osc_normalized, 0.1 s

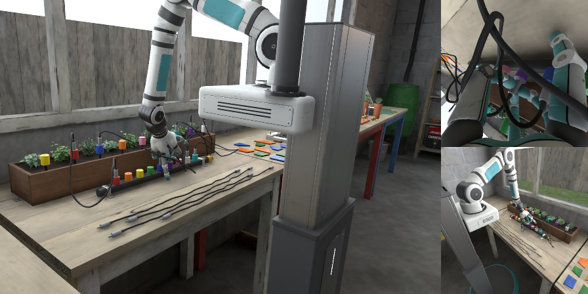R 534 -47 67, 19 -55 -81, 95 30 2, 9, tips 0 -12 131, 89 -29 145, 4 13 133, -8 10 132, -89 -29 145. Base. Camera -383 826 455, 59 -77 -25, -78 -62 5

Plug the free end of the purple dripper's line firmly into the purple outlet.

[0.001, 0.002, -0.002, 0.000, 0.000, 0.000, 1.00, 0.000, 0.007, -0.002, 0.000, 0.000, 0.000, 0.000, 0.000, 0.000, 0.000, 0.000, 0.000, 0.000, 0.000, 0.000, 0.000, 0.000, 0.000]
